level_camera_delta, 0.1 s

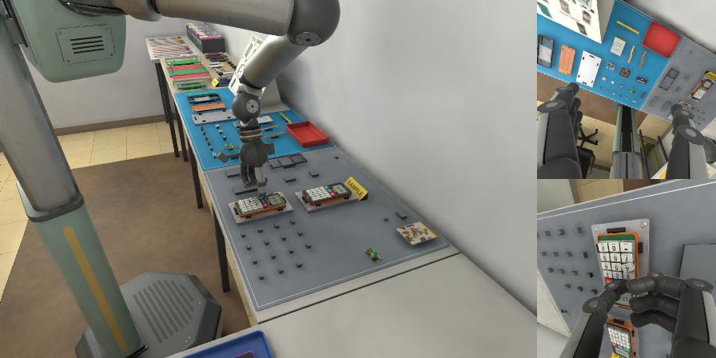R -23 515 693, 14 93 -33, -33 36 87, 0, tips 0 -3 146, 23 11 108, 0 11 108, -23 11 108. L -61 127 1158, 0 100 0, 65 0 -76, 126, tips 0 76 145, 23 -74 147, 0 -74 147, -23 -74 147. Base. Camera 557, 0 56 83, 100 0 0

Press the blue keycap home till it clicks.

R502496501502500502500t500514496i500500500m500500500r500500500 L504501500500500500500 B500500500
